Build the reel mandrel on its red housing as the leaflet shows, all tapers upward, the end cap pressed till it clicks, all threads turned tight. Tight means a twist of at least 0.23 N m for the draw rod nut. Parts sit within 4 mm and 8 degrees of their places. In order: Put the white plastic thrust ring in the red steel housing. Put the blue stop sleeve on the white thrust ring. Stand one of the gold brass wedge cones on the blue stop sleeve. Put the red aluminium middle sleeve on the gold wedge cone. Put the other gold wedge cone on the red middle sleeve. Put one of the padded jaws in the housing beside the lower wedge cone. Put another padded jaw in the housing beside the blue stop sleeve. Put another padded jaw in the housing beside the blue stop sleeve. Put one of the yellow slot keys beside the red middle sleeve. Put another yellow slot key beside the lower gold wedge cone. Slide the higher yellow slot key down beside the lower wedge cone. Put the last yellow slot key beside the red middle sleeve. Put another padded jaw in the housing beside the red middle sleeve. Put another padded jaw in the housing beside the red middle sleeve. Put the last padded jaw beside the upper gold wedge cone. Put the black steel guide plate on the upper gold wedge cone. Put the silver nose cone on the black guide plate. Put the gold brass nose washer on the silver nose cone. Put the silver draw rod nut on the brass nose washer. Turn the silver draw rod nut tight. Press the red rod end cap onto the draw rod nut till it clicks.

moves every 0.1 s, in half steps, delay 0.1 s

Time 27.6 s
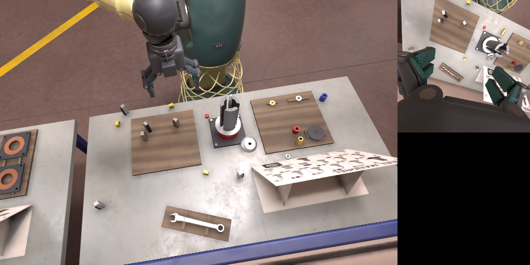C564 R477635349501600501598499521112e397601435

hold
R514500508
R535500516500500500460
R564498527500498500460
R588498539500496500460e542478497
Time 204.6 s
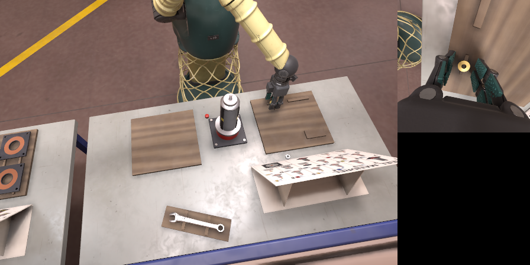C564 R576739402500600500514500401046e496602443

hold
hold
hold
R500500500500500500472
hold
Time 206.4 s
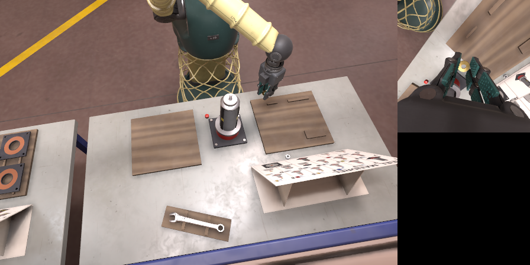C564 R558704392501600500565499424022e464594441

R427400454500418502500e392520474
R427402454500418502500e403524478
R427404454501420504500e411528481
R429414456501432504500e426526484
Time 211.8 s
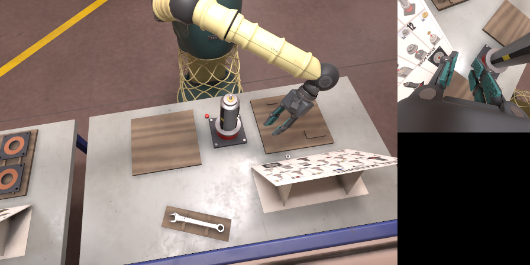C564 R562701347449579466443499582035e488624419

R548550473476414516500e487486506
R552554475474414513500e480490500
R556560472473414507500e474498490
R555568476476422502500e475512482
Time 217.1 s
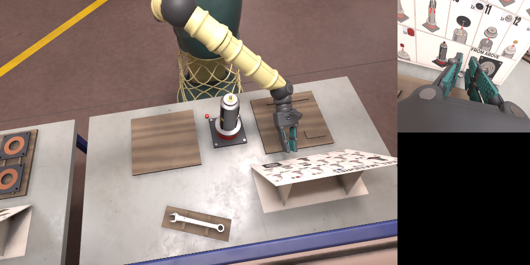C564 R578724338513553416401500485016e480624416

R439420535500498500500e427434537
R437422533e426438539
R434422532500498502500e424440544
R437422533e423444546
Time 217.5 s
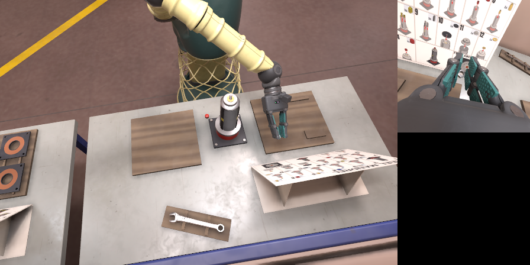C564 R565706346514553416401500484016e465610424

R437422533e423448548
R435420534502500500500e420450553
R437420533502498500500e421454557
R437420533e419458559
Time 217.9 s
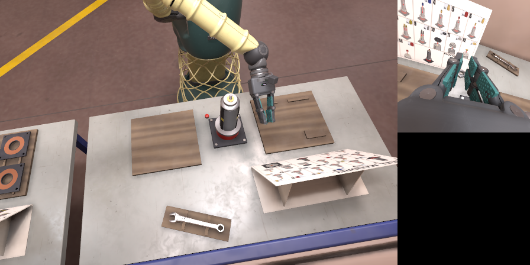C564 R551689353515553416402500483016e448598435

R437420533500498502500e419464559
R435422534e417470561
R431430534
R431442534500500500500
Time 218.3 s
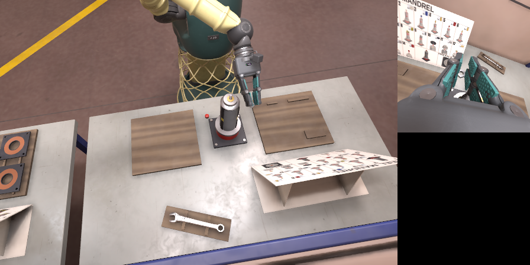C564 R537672361516553417402500481016e429590448

R435466534e425492546
R441486533
R457504522
R476510512
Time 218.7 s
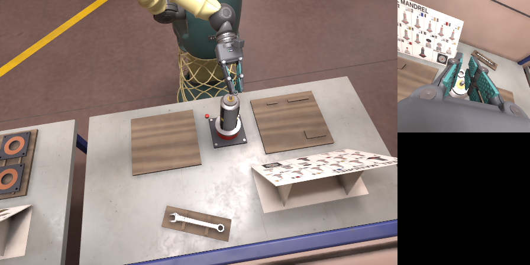C564 R523665368517553417402500480016e413588459

R491508506
hold
R500500500
hold
hold
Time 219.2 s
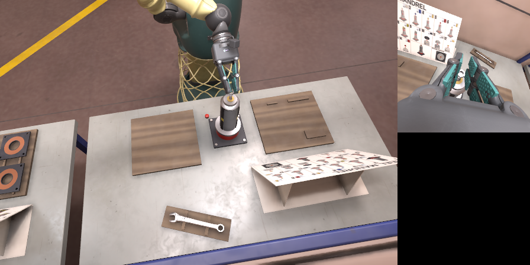C564 R521667370516553417402500481016e411588461

R500504500
R500510502
R500512502
R500510502
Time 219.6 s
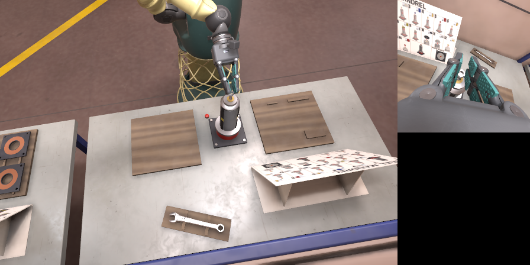C564 R521668370516553417402500481016e411588460

R500510502502498500500
R500512500
R500512500
R502512502e500506488
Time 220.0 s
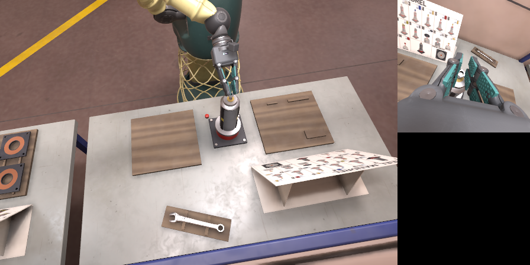C564 R521671370517554417402500480016e411589459

R502510502
R500512500
R500510500
R502506500
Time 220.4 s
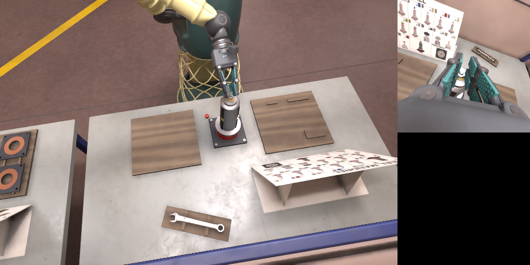C564 R521673370517554417402500480016e411590457

hold
hold
R502500500
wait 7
R502500500500500500520
hold
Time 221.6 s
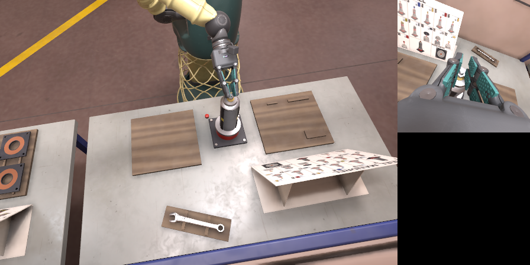C564 R521674370517553417402500480016e411590457

hold
hold
R500500502500500500506
R500500502515494503500
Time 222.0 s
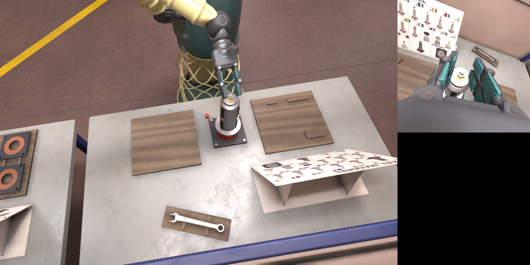C564 R521674370517554417402500480040e411590457

R500498500532484509500e472510503
R500494500543478511500e456532479
R500498500545474514500e447560442
R502500498546474518500e461568430
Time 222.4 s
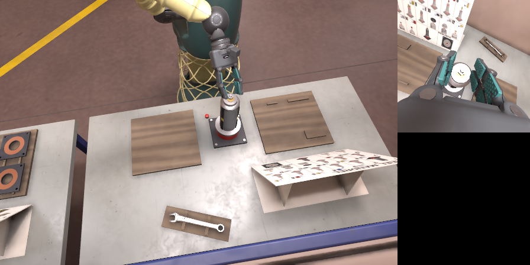C564 R521673370522573435405500468042e406593456

R502502498550472522500
R502500502556468529500
R502500500559464534500e551544420
R504504497558464539500
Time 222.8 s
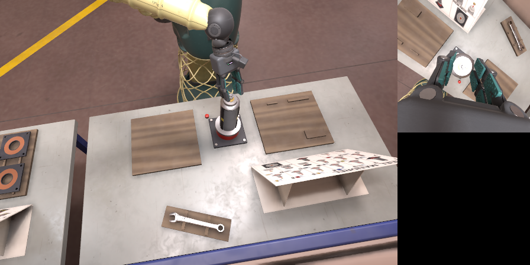C564 R521672370517595472415500447042e403605441

R504506497547470534500
R504502501526484520500
hold
hold
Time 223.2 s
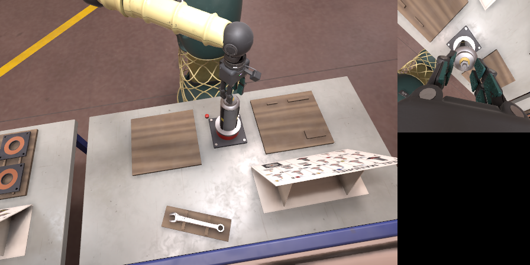C564 R521673370501600501426501433042e417610429

R500500498
R502502498500498500500
R500508500500494500500
R498512500500494500500
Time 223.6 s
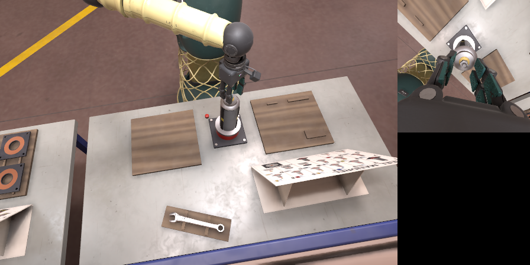C564 R521673369501600501426501432042e417610429

R498514498
R500510498
R500504500
hold
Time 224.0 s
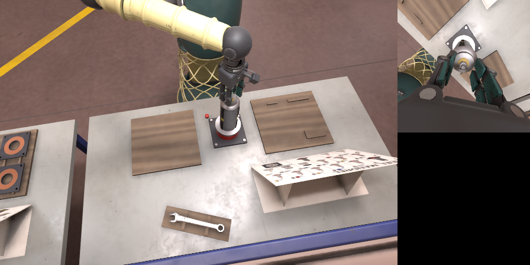C564 R521676369501600501428501431042e417612428

R500500502500498500467
hold
R500500500
hold
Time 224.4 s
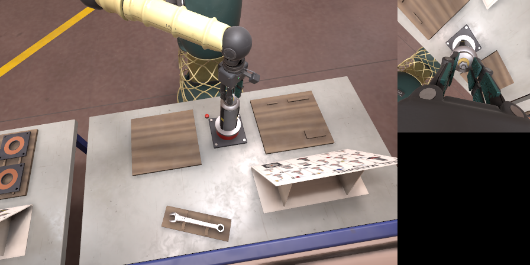C564 R521676369501600501429501430019e416612428

hold
hold
hold
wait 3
R500500500500548500500
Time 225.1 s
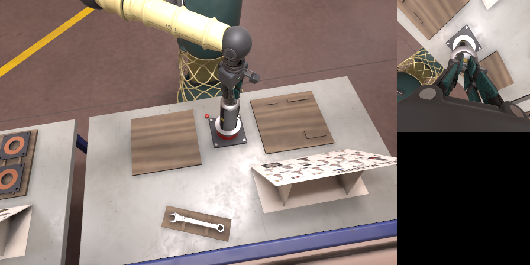C564 R521676369501600501428501430013e416612428

R500500500500594502500e521462529
R500500500498606502500
R498500500498610502500
R498500498500610502500
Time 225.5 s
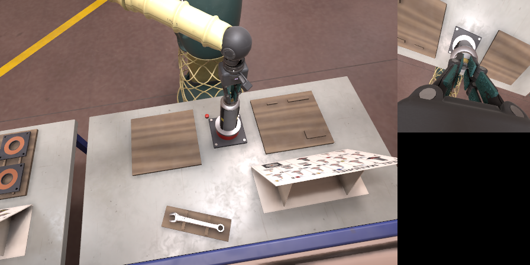C564 R521676369501600501401501488013e420605433

R498500498500610502500e539454540
R498500498498610502500
R498498500498608502500
R498498500500608502500
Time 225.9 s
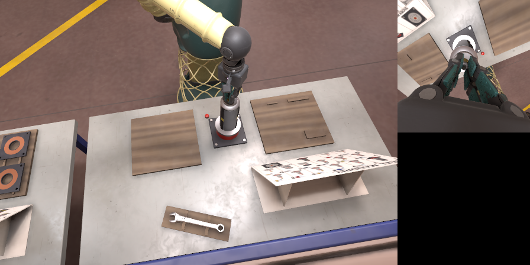C564 R521676369502600501425500566013e428595442

R498498500501608504500
R498498498501610504500
R498498500499610504500
R498498500498610502500
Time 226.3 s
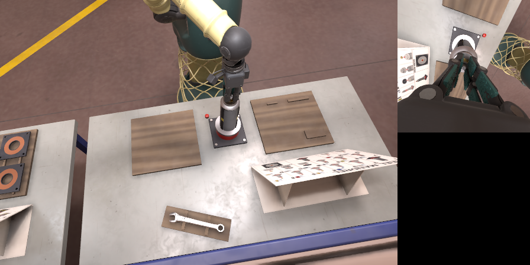C564 R521676369502600502498498600013e441586452

R498498500498610502500e576472550
R498498500501608504500
R498496500500610502500
R498496500498610502500
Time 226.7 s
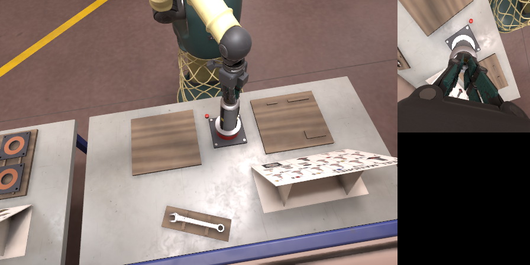C564 R521676369502600502573498569013e457580463

R498496500499608504500
R498496500501608504500
R496496501500608502500
R496496501498602502500
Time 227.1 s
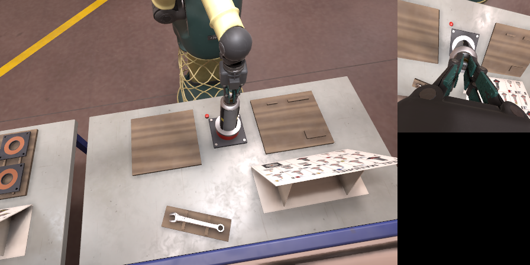C564 R521677369502600502600499493013e476578473

R496496501499596504500e568510529
R498496500499590504500e535506514
R496496501500590502500e516502507
R496496501500590500500e509502503
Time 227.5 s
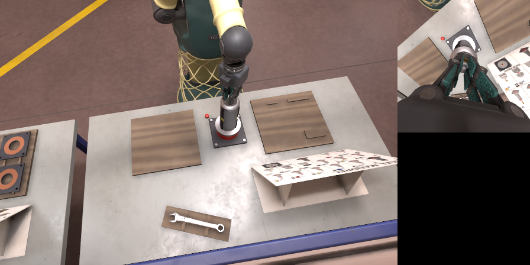C564 R521677369501600501570500429013e490579478

R496494501500592502500e505500503
R496494501500588502500e498500500
R496494501498560500500e494498501
hold
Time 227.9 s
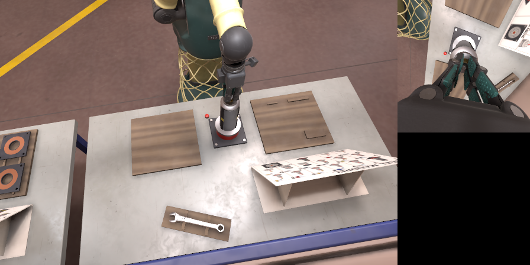C564 R521677369501600501512501401013e491580478

R498494500500504502500
hold
hold
R498498502500500500500
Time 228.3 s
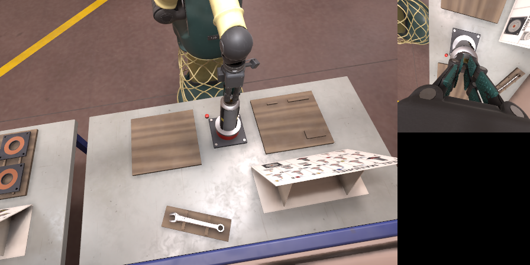C564 R521677369501600501506501400013e491580478

hold
hold
hold
R498498500500498500514
Re491498497
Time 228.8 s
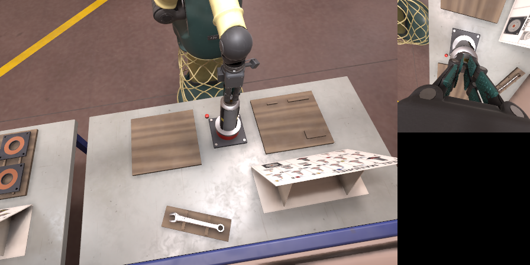C564 R521677369501600501506501400013e491580478

R498496500500494502500e474494490
R500498500500470502500e446492479
R500500500500444500500
R498500500500430498500
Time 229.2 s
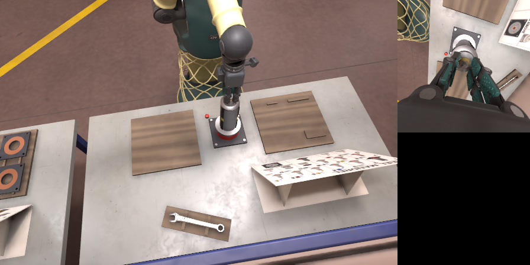C564 R521676369500600501516501401027e484578476

R500500500500414500500
R502500500500402500500e415502458
R502500500502396500500
R498500500502396500500
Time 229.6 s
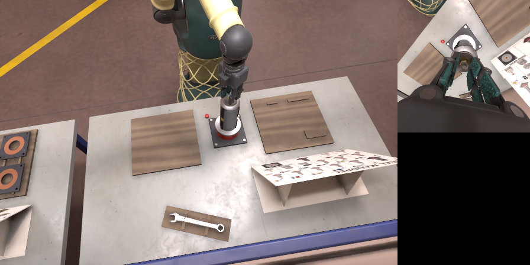C564 R521676369500600500572500430027e468578469

R500500500500396500500e416518452
R502500502500396500500
R500500500502394500500
R502500500502394500500
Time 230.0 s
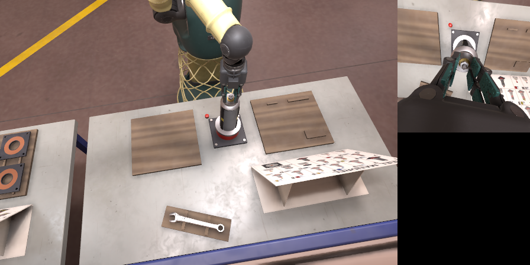C564 R521676369500600500600500503027e450581459

R502500500500396498500e430536449
R502500502500396498500
R500500500502394500500
R500502500502394500500e449546450
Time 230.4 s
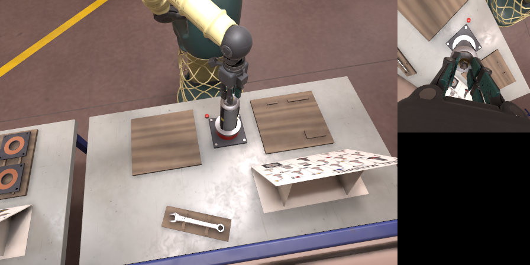C564 R521676369501600500567499574027e435589448

R502502500500394500500
R500500500500396500500e456546455
R502500502500396500500
R502502502500396500500
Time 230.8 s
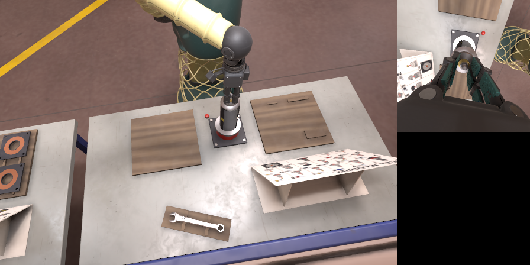C564 R521676369500600501492499600027e425599438

R502502502500396500500e469548461
R500500500502394500500
R500500500502394500500
R502500500500396500500e478546465
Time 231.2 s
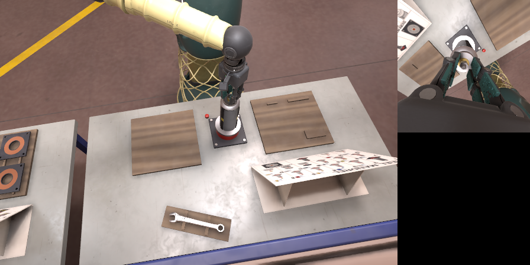C564 R521676369500600501423500564027e418609430

R502500502500396500500
R500502500502396500500
R500502502500394500500e485546470
R502500502500402500483
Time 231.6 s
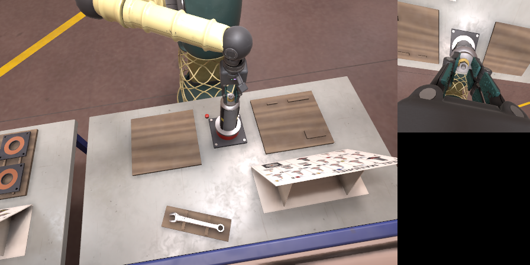C564 R521676369500600501401500489027e414618423

R500500500500438500500
R500500500500486500500
R500500500500542500500
R500500500500588500500e510468521
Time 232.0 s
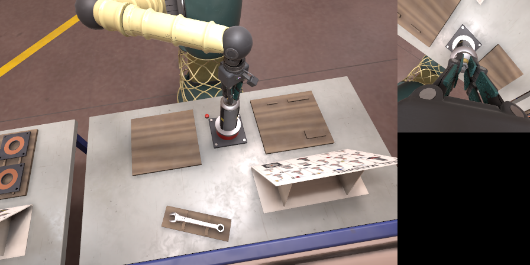C564 R521676369500600500416500446013e412624420

R500500500500608500496
R500500500500610500500
R500498500500610500500e520456531
R500498500500610502500
